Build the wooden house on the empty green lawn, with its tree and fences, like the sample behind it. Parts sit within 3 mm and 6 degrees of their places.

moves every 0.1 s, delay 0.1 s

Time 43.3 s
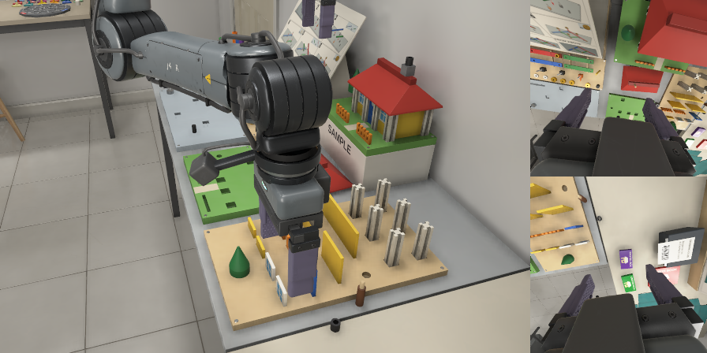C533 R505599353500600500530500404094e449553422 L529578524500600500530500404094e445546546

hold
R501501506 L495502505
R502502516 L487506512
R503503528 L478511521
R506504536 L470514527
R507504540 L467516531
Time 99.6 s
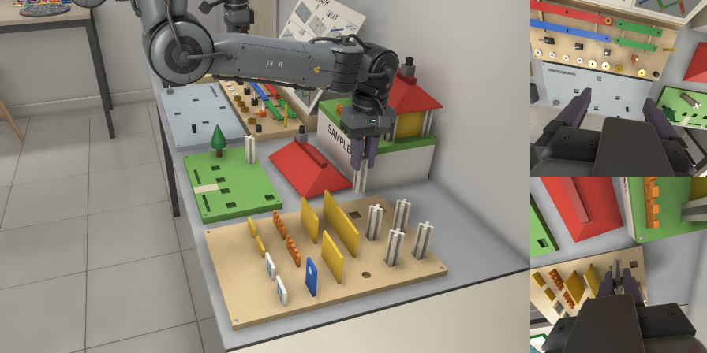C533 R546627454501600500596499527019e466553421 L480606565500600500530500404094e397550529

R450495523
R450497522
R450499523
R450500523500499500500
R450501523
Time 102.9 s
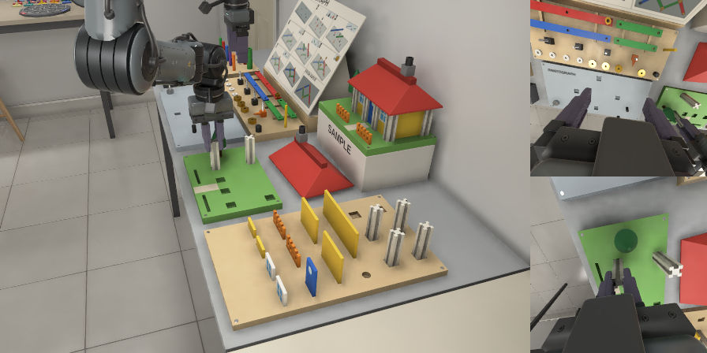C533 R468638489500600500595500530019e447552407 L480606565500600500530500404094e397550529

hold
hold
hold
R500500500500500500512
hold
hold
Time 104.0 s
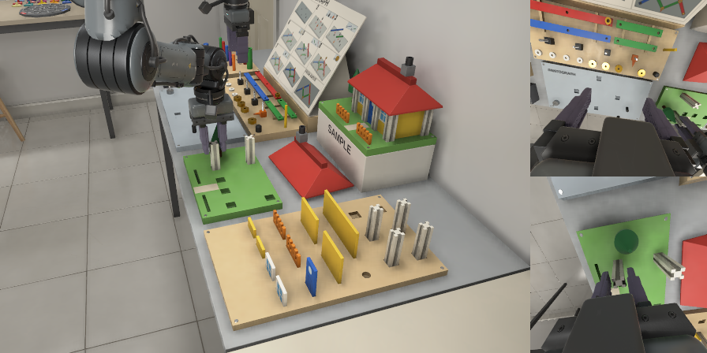C533 R468638490500600500595500531031e447552408 L480606565500600500530500404094e397550529

R505477497
R512466491
R522464483
R531471475
R537480470
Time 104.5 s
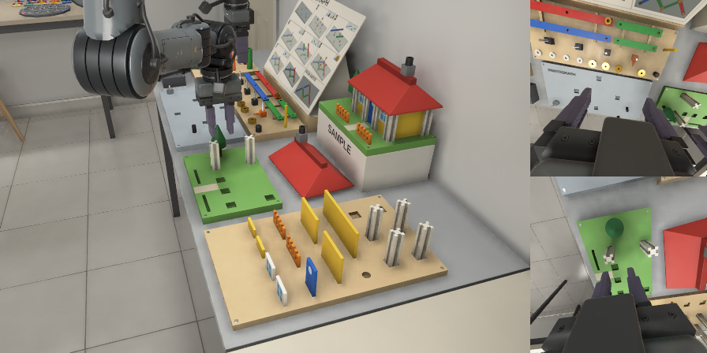C533 R475623484500600501595500531031e449551401 L480606565500600500530500404094e397550529

R541487469
R542492468
R542495468
R543497467
R543499467
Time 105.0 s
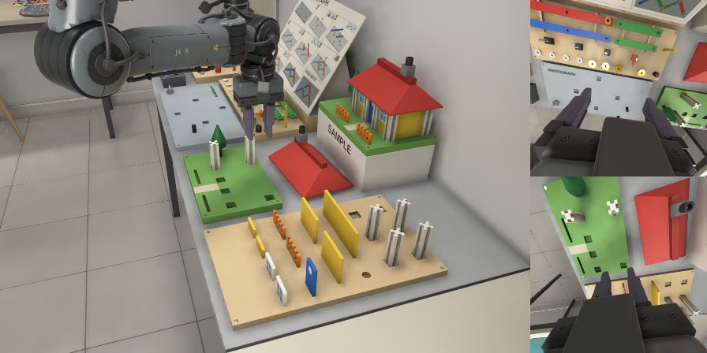C533 R498617467500600501595500531031e439549399 L480606565500600500530500404094e397550529

R542502467
R543503467
R543504467
R543506468499501500500
R542507468
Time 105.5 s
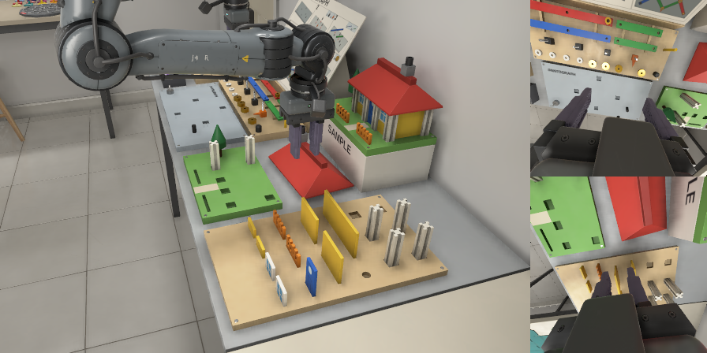C533 R521619449500600500595500530031e438551412 L480606565500600500530500404094e397550529

R543508468
R542510467500500499500
R541512468
R537514472
R531514476
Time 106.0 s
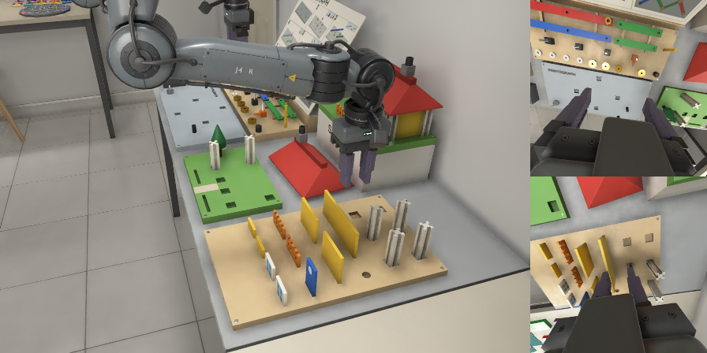C533 R544625431500600500595500530031e454554419 L480606565500600500530500404094e397550529

R521513483
R511511491
R505509496
R502506499
R500503500
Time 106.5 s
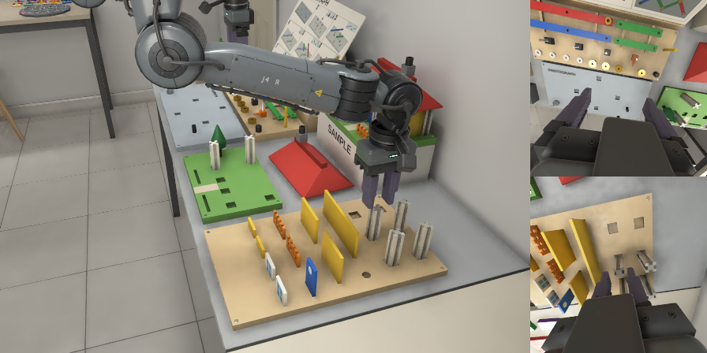C533 R552631425500600500595500530031e465553418 L480606565500600500530500404094e397550529

R499502500e499500503
R499502500
hold
hold
hold
R500511500500502500500
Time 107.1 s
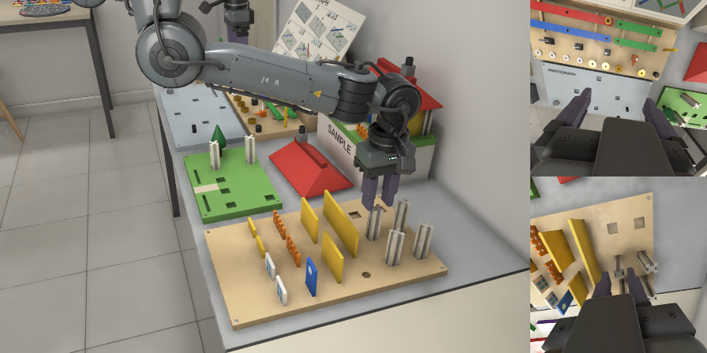C533 R552632425500600500595500530031e465553419 L480606565500600500530500404094e397550529

R500521501500503500500
R500518501
R500509501
hold
hold
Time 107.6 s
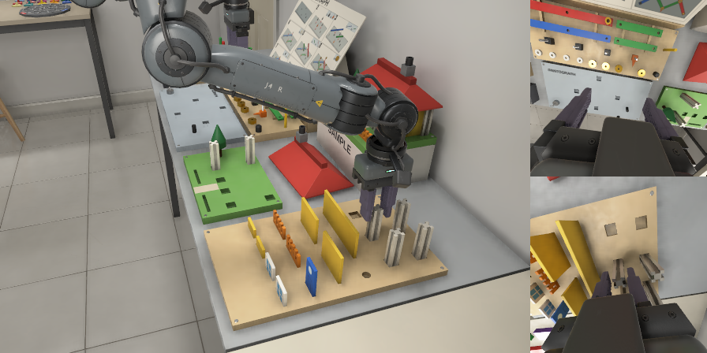C533 R552639425500600500596500527031e467553418 L480606565500600500530500404094e397550529

R500500500500500500469
hold
hold
hold
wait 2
R500499500
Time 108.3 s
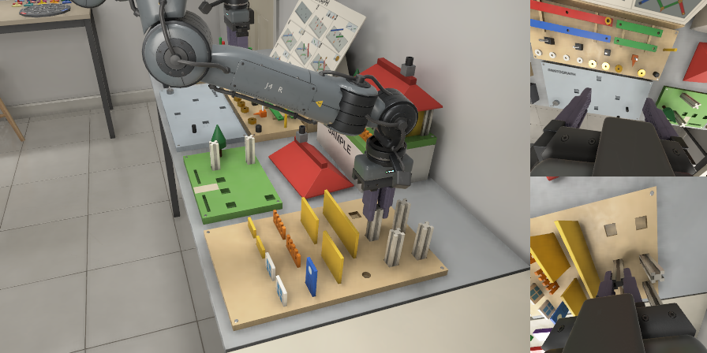C533 R552639425500600500596500527019e467553418 L480606565500600500530500404094e397550529

R500493500
R499484500
R496471502
R490462506
R479463514
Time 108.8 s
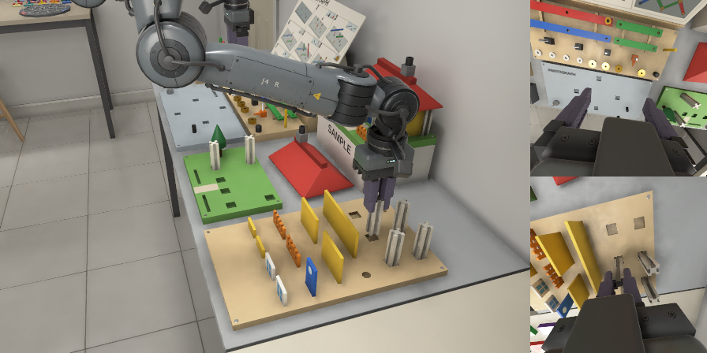C533 R551631426500600500596500527019e464553419 L480606565500600500530500404094e397550529

R468470520
R461479525
R458487526
R457493527
R457496528
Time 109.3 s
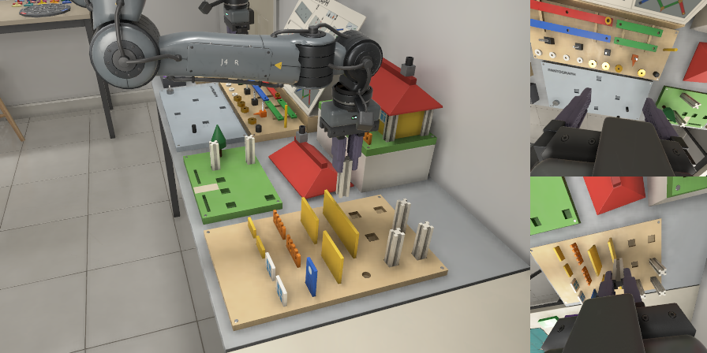C533 R534617436500600500596500527019e446553418 L480606565500600500530500404094e397550529

R457499528500499500500
R457501527
R457504527
R457505528
R457507528
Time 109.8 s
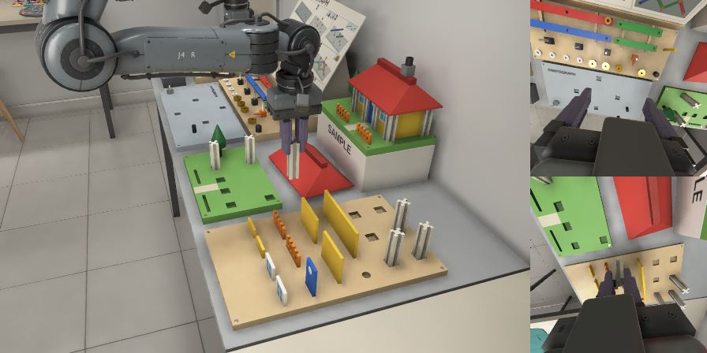C533 R510616452501600499596499528019e433549405 L480606565500600500530500404094e397550529

R458509527
R458511527501499501500
R459513527
R460516526
R462519524e516504501
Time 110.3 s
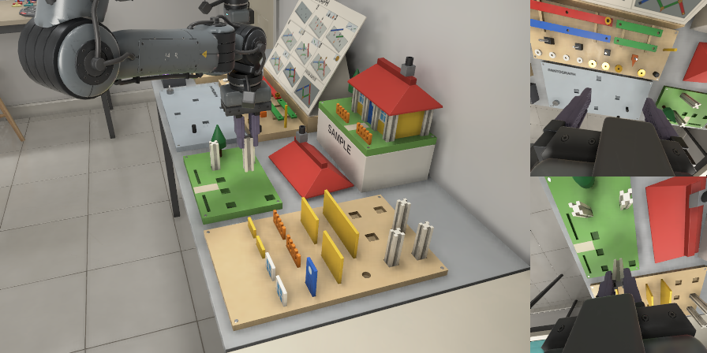C533 R487622467500600500596500529019e438547393 L480606565500600500530500404094e397550529

R469520520e509505508
R477519515e504504510
R488515508500499500500e501502508
R495511503
R498507501
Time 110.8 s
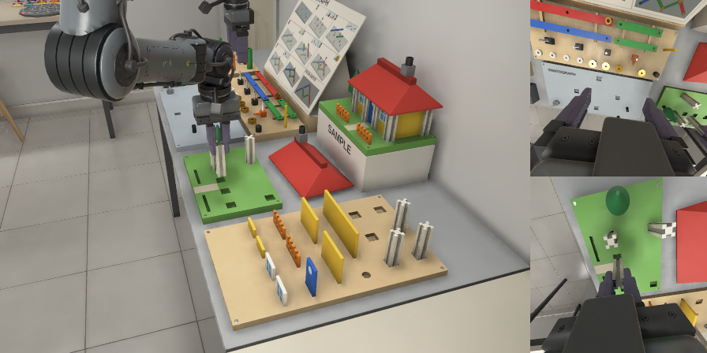C533 R472632476500600500596500529019e444549395 L480606565500600500530500404094e397550529

R499505500
R500503500
hold
R501501500
hold
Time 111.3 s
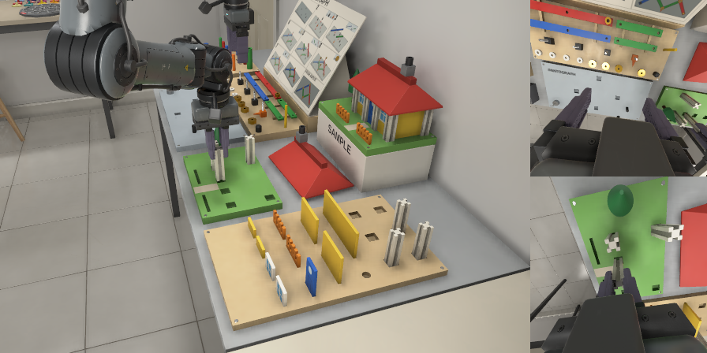C533 R472634476500600500595500530019e443549396 L480606565500600500530500404094e397550529

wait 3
R500500500
R500501501
R500503501500499500500
R500504501500498500500
R500505500500499500500
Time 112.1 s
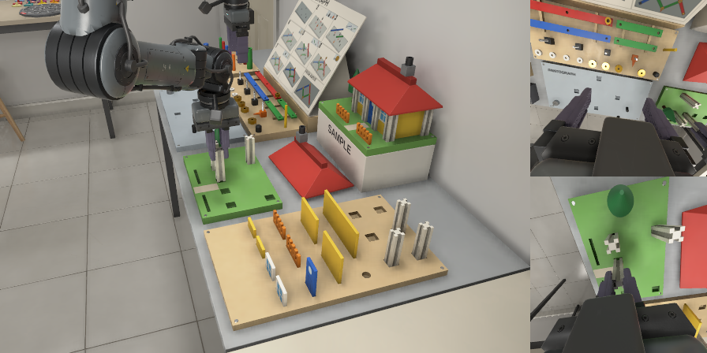C533 R472635476500600500595500531019e443549397 L480606565500600500530500404094e397550529

R500505500500502500500
R500505500500503500500
R500505500500500500500
R500504500
hold
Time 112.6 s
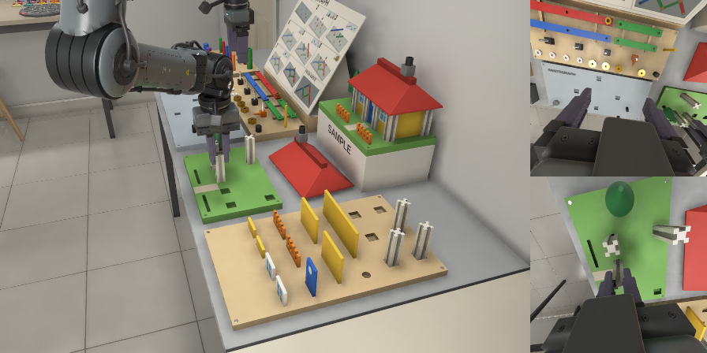C533 R472638476500600500595500530019e443549398 L480606565500600500530500404094e397550529

hold
hold
R500500500500500500512
hold
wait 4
R500496500
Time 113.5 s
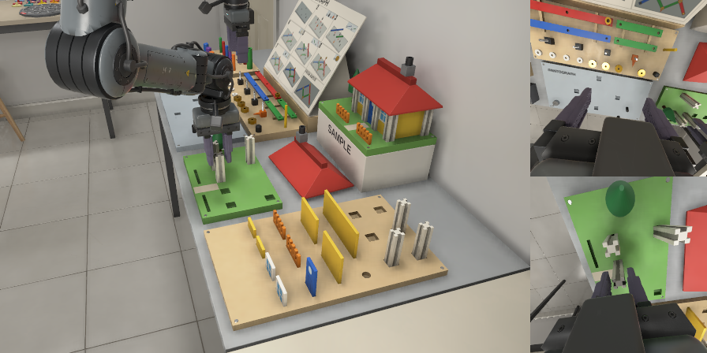C533 R472638477500600500595500530031e443549398 L480606565500600500530500404094e397550529

R500488500
R504478498
R511467495
R523467489
R536477482
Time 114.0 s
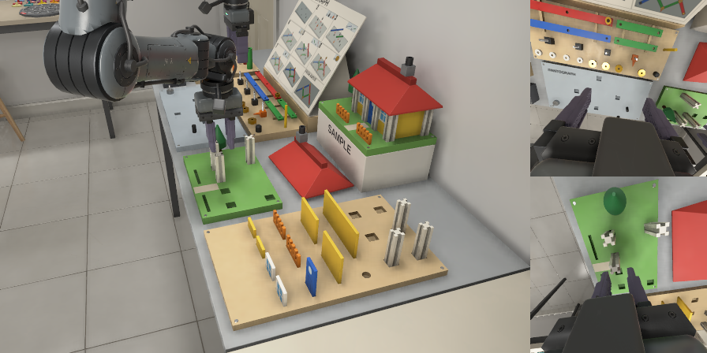C533 R475627475500600500595500530031e444549394 L480606565500600500530500404094e397550529

R544487478
R547492477
R548495476
R548497476
R547498476
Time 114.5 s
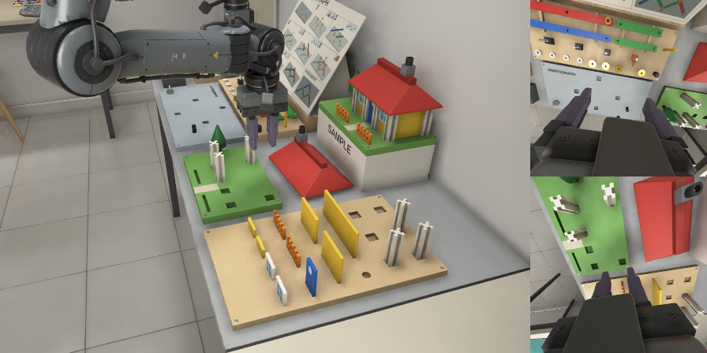C533 R500621463500600500595500530031e436548399 L480606565500600500530500404094e397550529

R548499476
R548501476
R548501476
R548502476
R548503476
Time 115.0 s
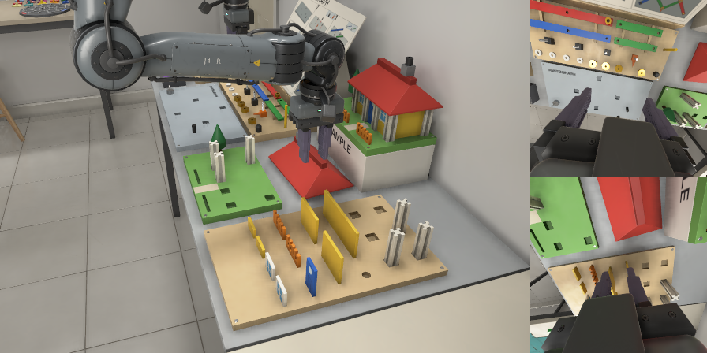C533 R526621450500600500595500530031e442552414 L480606565500600500530500404094e397550529

R547504476
R547505476
R547507477
R547508477
R542510479
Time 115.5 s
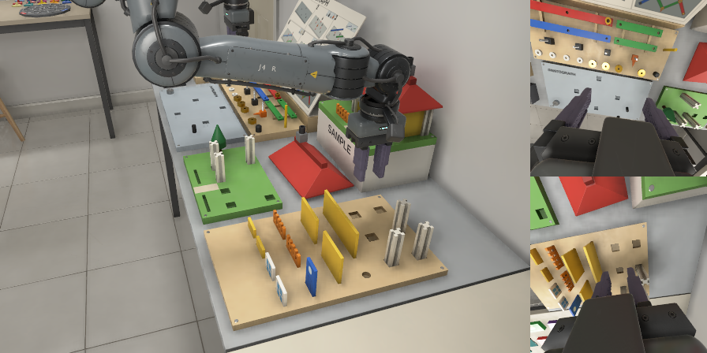C533 R552624437499600500595500530031e462553420 L480606565500600500530500404094e397550529

R535511482
R524511488e525495500
R513509493
R505508498
R501507499
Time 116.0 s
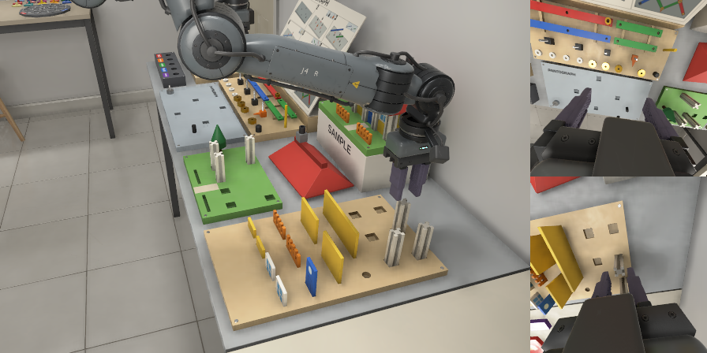C533 R566630430500600500595500530031e479551420 L480606565500600500530500404094e397550529

R501504500
R500502500
hold
hold
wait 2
R500512500500502500500
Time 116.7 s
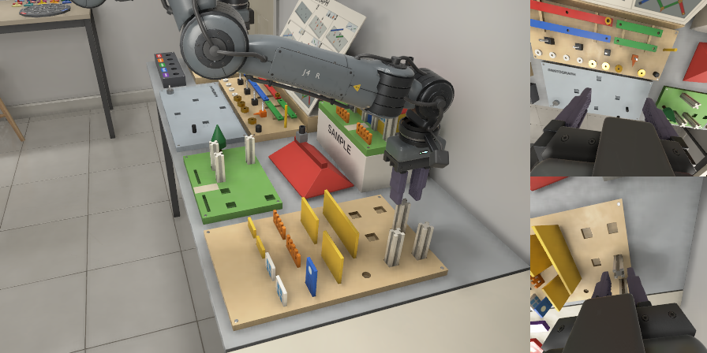C533 R566632429500600500595500530031e480550420 L480606565500600500530500404094e397550529

R499522500500503500500
R499518500
R500509500
hold
hold
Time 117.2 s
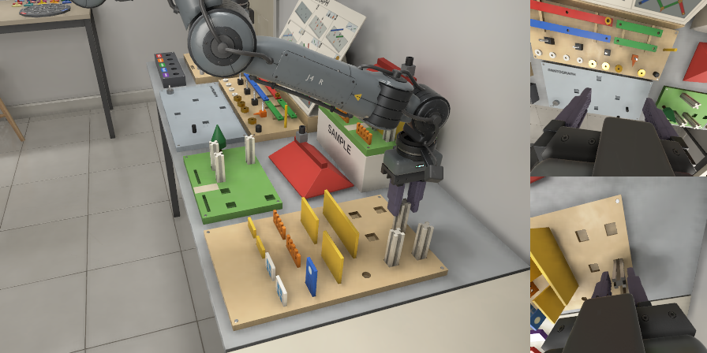C533 R566639429500600500596500527031e483550420 L480606565500600500530500404094e397550529

R500500500500500500469
hold
hold
hold
hold
hold
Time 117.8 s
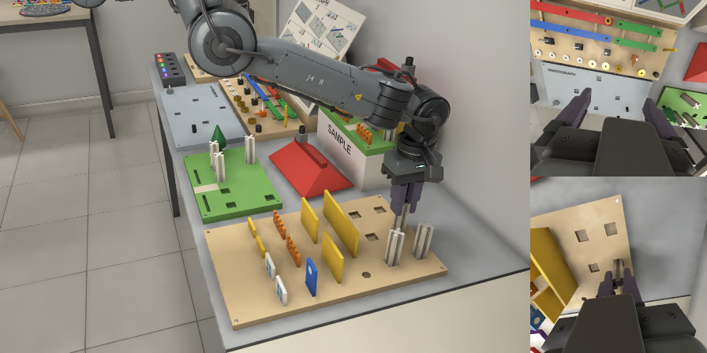C533 R566639429500600500596500527019e483550420 L480606565500600500530500404094e397550529

R500499500
R500492500
R499484501
R492473503
R484464506
R472466510
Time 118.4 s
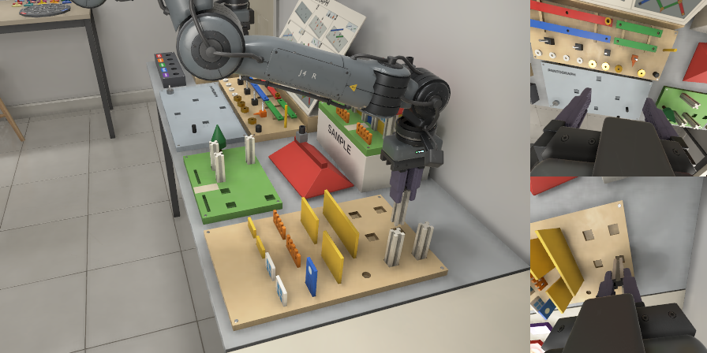C533 R564629430500600500596500528019e479551420 L480606565500600500530500404094e397550529

R462474515
R455482518
R453487519
R452493518
R452496519
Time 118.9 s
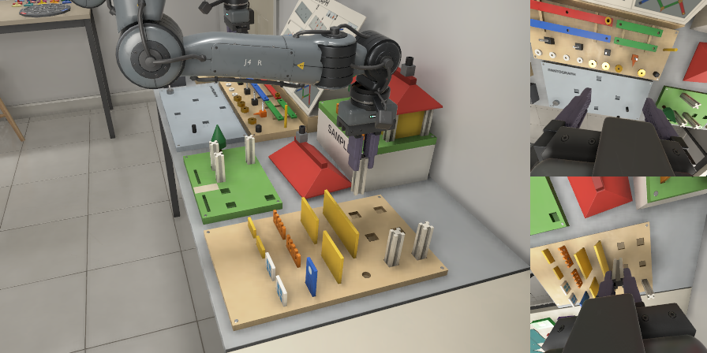C533 R542618439500600500596500527019e457554420 L480606565500600500530500404094e397550529

R452499519500499500500
R452501518
R452503518
R452504519
R453506519
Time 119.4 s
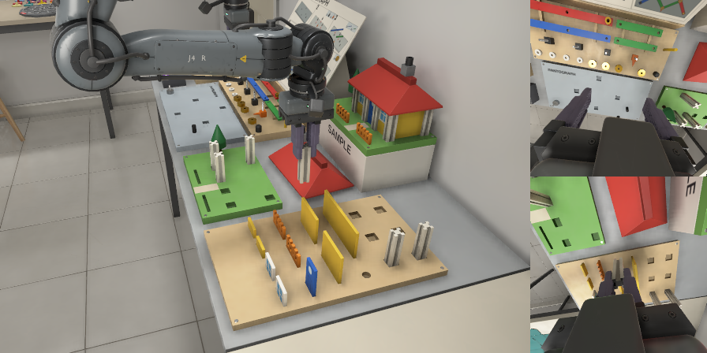C533 R516618449501600499596500528019e437551410 L480606565500600500530500404094e397550529

R453508518
R454510518501499501500
R454512519
R455515519e507495478
R458517516e511497483
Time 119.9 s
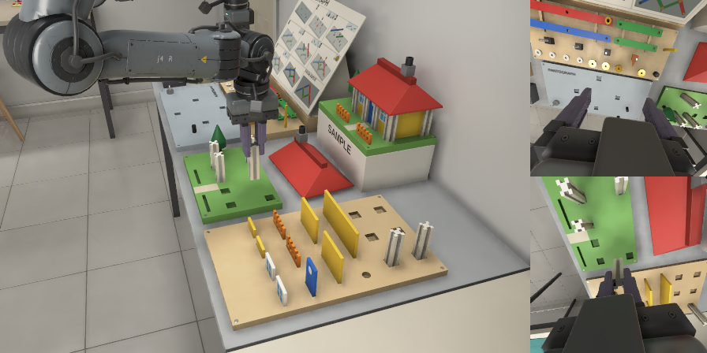C533 R490623459500600500596500529019e432546394 L480606565500600500530500404094e397550529

R466519512e509499491
R475519510e507501498
R485515506e502502503
R493511503e499501504
R498507501e499501504
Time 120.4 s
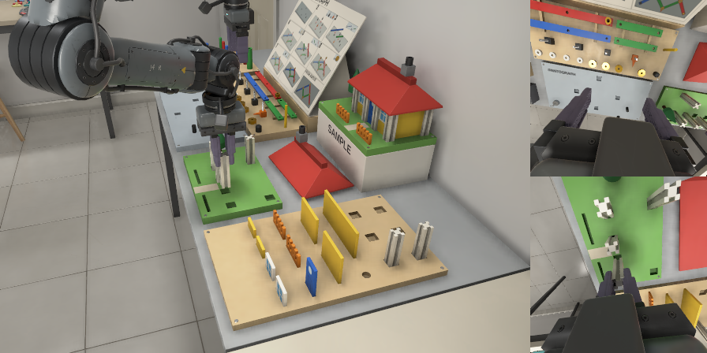C533 R476632465500600500596500529019e437545389 L480606565500600500530500404094e397550529

R500504500e500501503
R501503500e500501502
Re500500501
R500501500
hold
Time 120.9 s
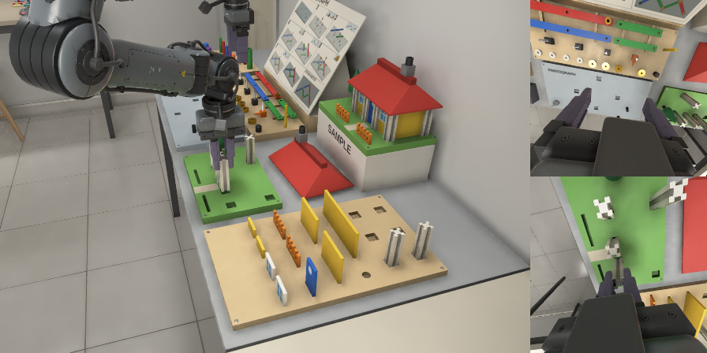C533 R475634465500600500596500529019e436546391 L480606565500600500530500404094e397550529

hold
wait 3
R501501500499499500500
R501503500499498500500
R500505500500498500500
R499505500
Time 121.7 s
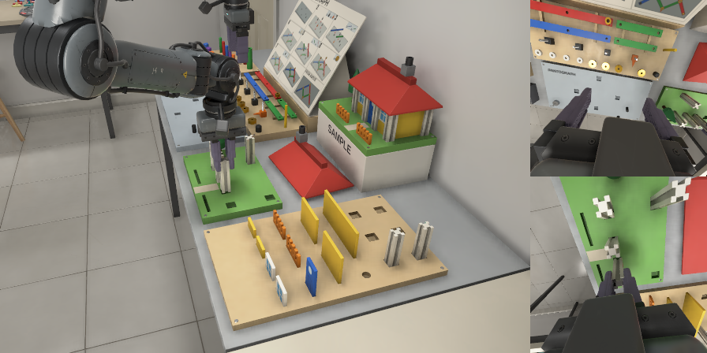C533 R476635465500600500595500531019e437546391 L480606565500600500530500404094e397550529

R499505500500502500500
R500505500
R500505500
R500504500500499500500
R500502500
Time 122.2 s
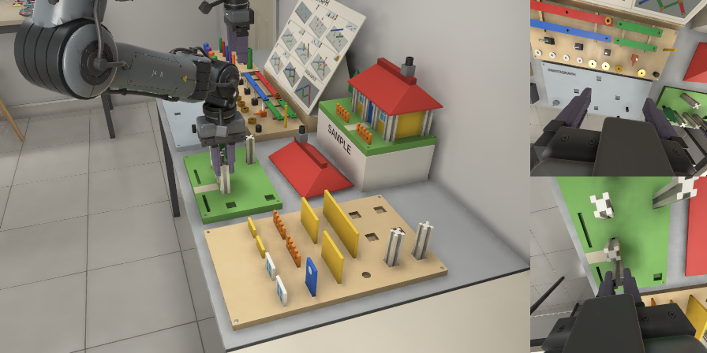C533 R475638465500600500595500530019e437546392 L480606565500600500530500404094e397550529

hold
hold
R500500500500500500512
hold
hold
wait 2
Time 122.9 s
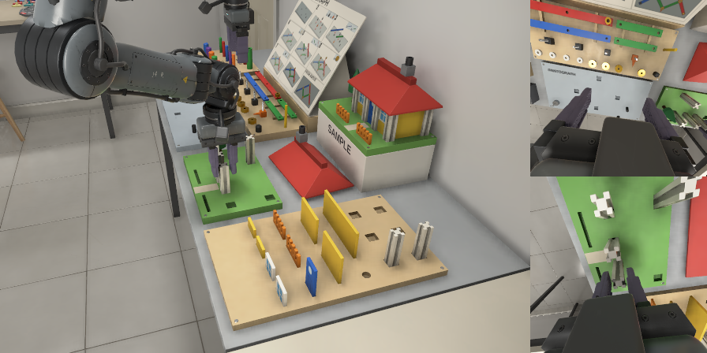C533 R475639465500600500595500530031e437546392 L480606565500600500530500404094e397550529

hold
R500496500
R500489500
R503479497
R510468493
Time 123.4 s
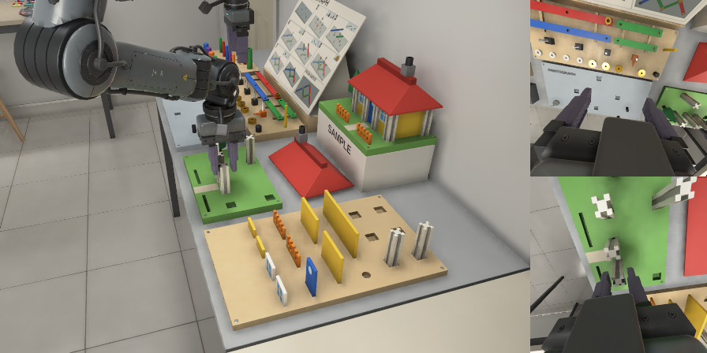C533 R476636465500600500595500530031e437546391 L480606565500600500530500404094e397550529

R520467486
R531474479
R538483474
R541489472
R542493471
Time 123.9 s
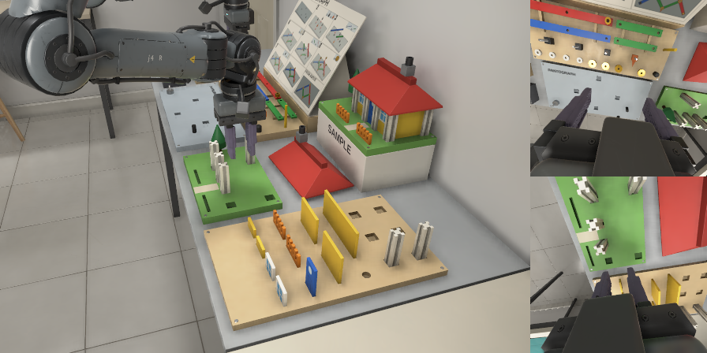C533 R488622456500600500595500530031e430544391 L480606565500600500530500404094e397550529

R542496470
R542498470
R542499470
R542500470
R542502470
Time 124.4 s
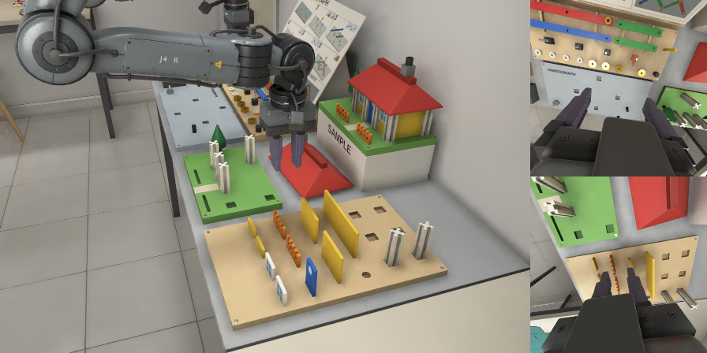C533 R511620440499600500595500530031e428548410 L480606565500600500530500404094e397550529

R542503471500501499500
R542504471
R542505470
R542506470
R541508471
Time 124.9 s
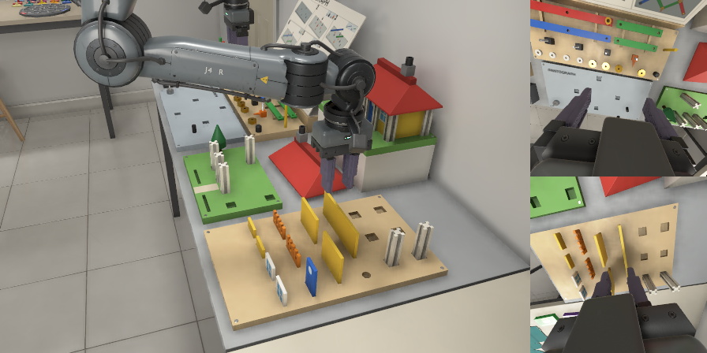C533 R534622424500600501595500530031e446553419 L480606565500600500530500404094e397550529

R540510472
R536511475e538499493
R529511479e531497493
R519512486e523497493
R511510492e514498495
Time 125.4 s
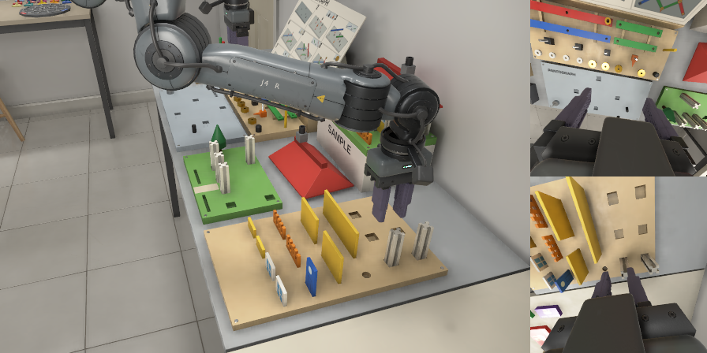C533 R555627409500600500596500530031e467553416 L480606565500600500530500404094e397550529

R505508497
R501506499
R500504500
hold
R500501500
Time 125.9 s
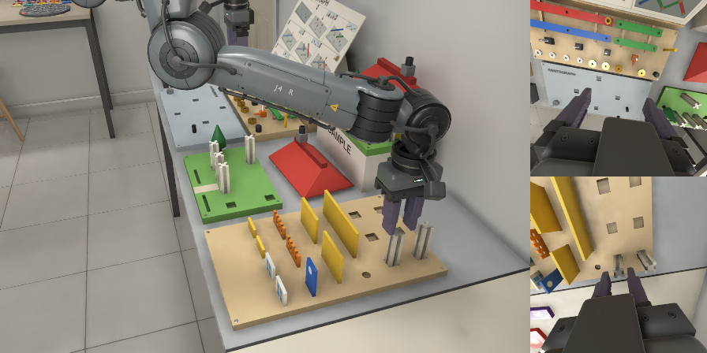C533 R558631407500600500596500530031e471552414 L480606565500600500530500404094e397550529

hold
hold
hold
R500512500500501500500
R499522500500502500500
R499517500500502500500
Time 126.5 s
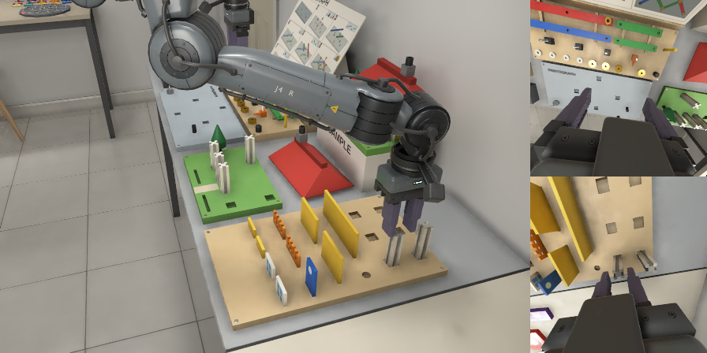C533 R558634407500600500596500529031e472552414 L480606565500600500530500404094e397550529

R500508501
R501503501
hold
hold
R500500499500500500469
hold
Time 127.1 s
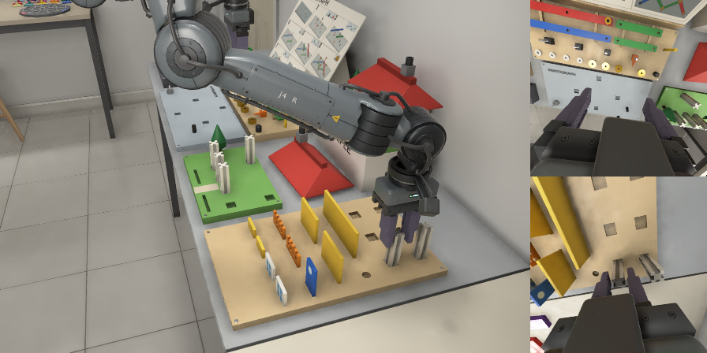C533 R558639407500600500596500527031e473552413 L480606565500600500530500404094e397550529

R500500500
hold
hold
hold
R500499500
R500492500
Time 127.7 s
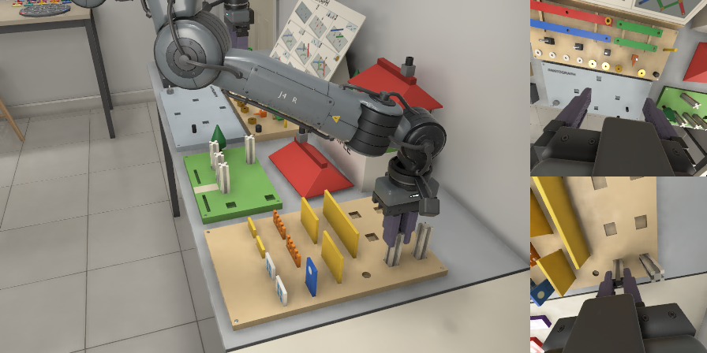C533 R558639407500600500596500527019e473552413 L480606565500600500530500404094e397550529

R498483501
R492471507
R485463514
R476465522
R469471528
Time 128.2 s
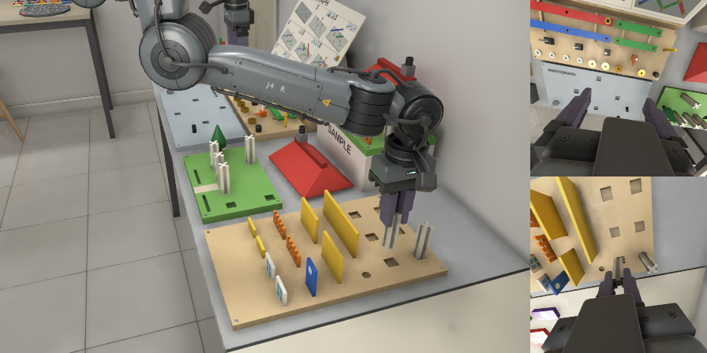C533 R554627410501600500596499527019e466553416 L480606565500600500530500404094e397550529

R463480532500499501500
R461486534
R461492536
R461497536
R461501535
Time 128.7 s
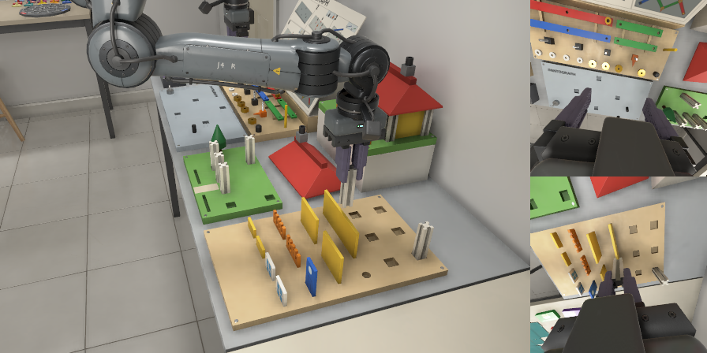C533 R535616428500600500596500528019e446553419 L480606565500600500530500404094e397550529

R461504535500499500500
R461508535
R462512534
R464517533
R467522531
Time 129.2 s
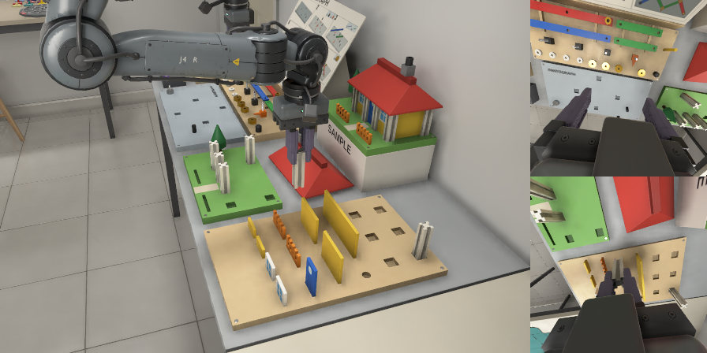C533 R513619447500600499596500529019e433549407 L480606565500600500530500404094e397550529

R474525523501499500500
R483525515e502501499
R491520508e501501505
R496513504e502501503
R500508500e503501501
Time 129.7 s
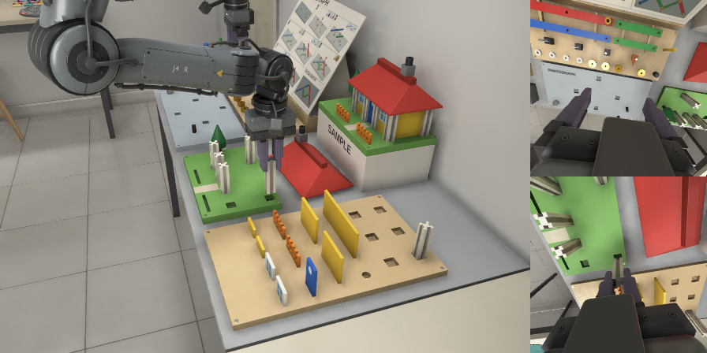C533 R501632458500600500596500529019e435549402 L480606565500600500530500404094e397550529

R501505500
hold
R500501500
R500501500
hold
